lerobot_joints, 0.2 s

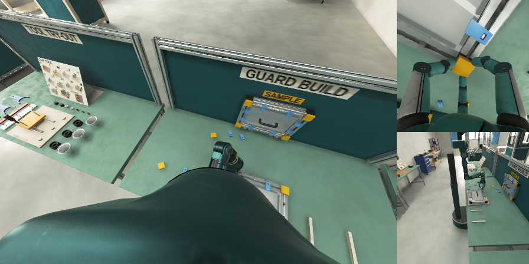R joints 7 -2 113 -42 -105 -104, 348 -104 79, 0 0 -100, 12 99 0, 39, tips 0 -25 151, 26 15 152, -25 14 152. Torso joints 811. Base. Camera 97 15 842, 52 12 -85, 22 -97 0
{"j1.pos": 7.0, "j2.pos": -2.4, "j3.pos": 112.5, "j4.pos": -41.7, "j5.pos": -105.3, "j6.pos": -103.6, "grip.pos": 26, "thumb_x.pos": 0.0, "thumb_y.pos": -25.2, "thumb_z.pos": 150.6, "index_x.pos": 25.6, "index_y.pos": 14.8, "index_z.pos": 151.7, "middle_x.pos": -24.8, "middle_y.pos": 14.3, "middle_z.pos": 152.0, "t1.pos": 811.2, "forward.pos": 0.0, "left.pos": 0.0, "turn_left.pos": 0.0}

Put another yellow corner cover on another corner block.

{"j1.pos": 7.0, "j2.pos": -2.4, "j3.pos": 112.3, "j4.pos": -41.6, "j5.pos": -105.1, "j6.pos": -103.4, "grip.pos": 17, "thumb_x.pos": 0.0, "thumb_y.pos": -20.4, "thumb_z.pos": 149.1, "index_x.pos": 11.5, "index_y.pos": 8.7, "index_z.pos": 146.7, "middle_x.pos": -10.8, "middle_y.pos": 8.3, "middle_z.pos": 146.9, "t1.pos": 811.2, "forward.pos": 0.0, "left.pos": 0.0, "turn_left.pos": 0.0}
